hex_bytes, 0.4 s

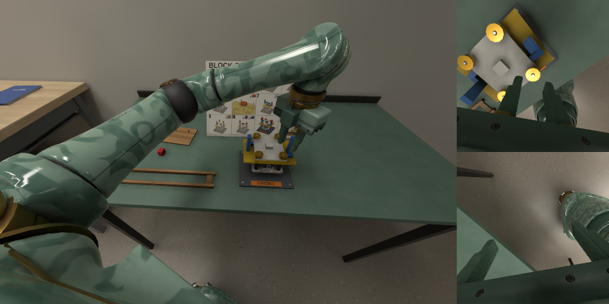R 438 248 -8, 0 100 1, -52 1 -85, 110. L 164 284 310, 0 100 0, 56 0 -83, 31. Base. Head 29 46. Camera 446, 0 72 70, 100 0 0

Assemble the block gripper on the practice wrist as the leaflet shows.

8008008008008008000007FA7FE71C800800800B86800800800800800
